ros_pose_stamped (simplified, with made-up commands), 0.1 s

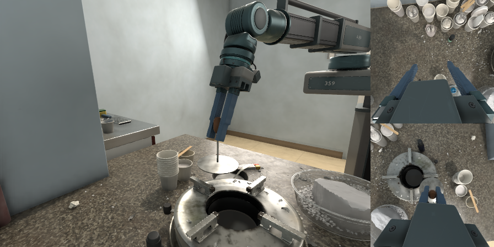R 768 -305 167, 35 -7 -93, -19 -98 0, 17. L 840 171 166, 34 0 -94, 0 -100 0, 80. Camera 1086 -78 292, -69 -68 -25, -70 71 -4
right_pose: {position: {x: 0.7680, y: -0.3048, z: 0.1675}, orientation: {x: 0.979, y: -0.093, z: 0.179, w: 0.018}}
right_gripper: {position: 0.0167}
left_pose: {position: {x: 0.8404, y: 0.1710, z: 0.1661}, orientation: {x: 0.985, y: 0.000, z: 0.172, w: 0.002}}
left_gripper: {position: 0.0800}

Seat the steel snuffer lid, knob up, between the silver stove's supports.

right_pose: {position: {x: 0.7961, y: -0.2615, z: 0.1675}, orientation: {x: 0.982, y: -0.058, z: 0.180, w: 0.012}}
right_gripper: {position: 0.0000}
left_pose: {position: {x: 0.8404, y: 0.1708, z: 0.1662}, orientation: {x: 0.985, y: 0.000, z: 0.172, w: 0.002}}
